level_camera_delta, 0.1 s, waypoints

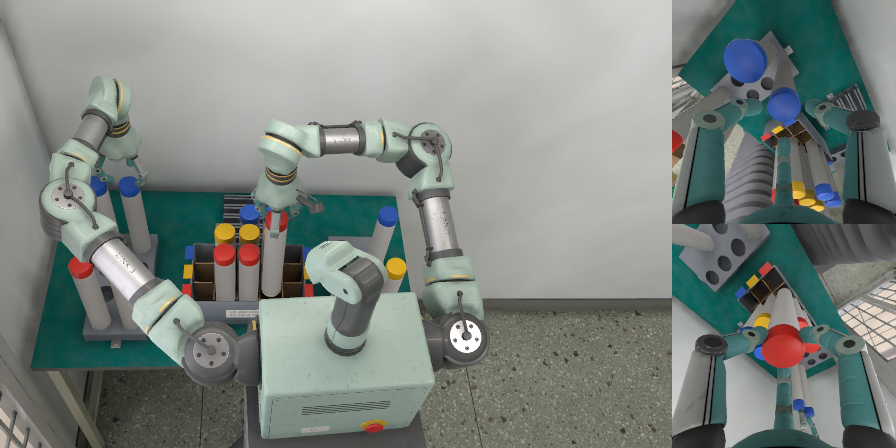R 8 1096 807, 0 100 0, -90 0 -44, 41, tips 0 -29 146, 24 14 146, -25 15 146. L -346 1183 973, 0 100 0, 6 0 100, 57, tips 0 36 146, 32 -18 147, -32 -18 147. Base. Camera 2264, 10 80 59, 99 -12 0

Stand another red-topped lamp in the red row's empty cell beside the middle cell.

R501511500500501500486t500520492i475485487m525484487 L500519500500501500499t500500500i500500500m500500500 B500500500
